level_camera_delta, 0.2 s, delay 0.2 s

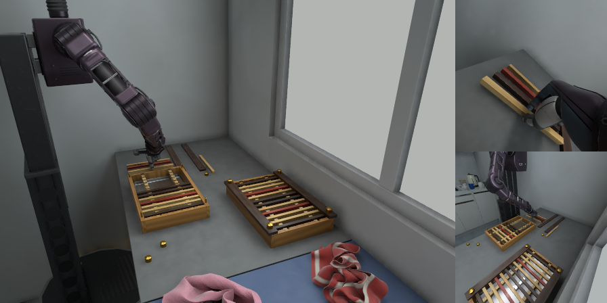R -340 590 1256, -4 99 10, -37 -11 92, 0, tips 12 30 105, 13 49 105, 6 37 55, -8 34 50, -17 32 46. Base. Camera 614, 0 38 92, 100 1 0

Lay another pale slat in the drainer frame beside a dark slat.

R511433475499500500500t502512496i502488495m500500500r500500500l500500500 B500500500
